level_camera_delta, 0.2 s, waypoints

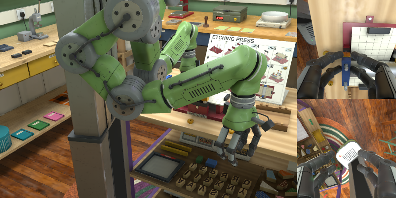R 218 519 722, 0 100 0, -79 0 -61, 48, tips 18 -32 146, 18 32 147, -18 32 146, -18 -32 147. L 165 593 1322, 8 100 -5, 52 0 85, 15, tips 18 17 145, 18 -14 145, -18 -17 146, -18 15 146. Base. Camera 715, -2 43 90, 100 4 0

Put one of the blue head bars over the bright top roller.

R501500500500501499499t500499500i500500500m500500500r500500500 L500499500501500500485t500473486i500536477m500541475r500461476 B500500500
